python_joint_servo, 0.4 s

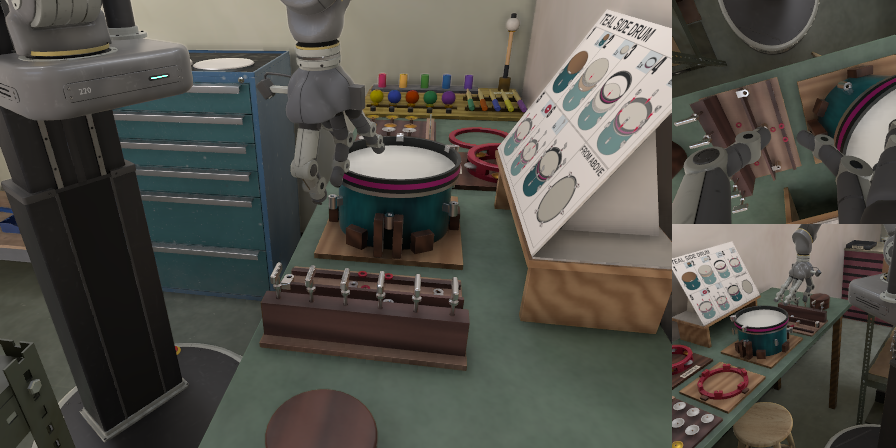R joints -2 30 20 122 -20 34 -82, 475 169 171, -1 7 -100, -23 97 7, 33, tips 0 -29 176, 30 125 157, 0 27 178, -30 124 157. Torso joints 891. Base. Camera 954 -342 468, -59 65 -47, 75 66 -2
arm.servo_j([-0.044, 0.516, 0.341, 2.138, -0.347, 0.588, -1.439])
arm.gripper.move(0.033)
arm.move_thumb(0.000, -0.029, 0.176)
arm.move_index(0.030, 0.125, 0.157)
arm.move_middle(0.000, 0.027, 0.178)
arm.move_ring(-0.030, 0.124, 0.157)
torso.move(0.891)
base.move(0.000, 0.000, 0.000)

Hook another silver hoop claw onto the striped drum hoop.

arm.servo_j([0.072, 0.630, 0.293, 2.195, -0.398, 0.416, -1.541])
arm.move_index(0.030, 0.124, 0.157)
arm.move_ring(-0.030, 0.124, 0.158)
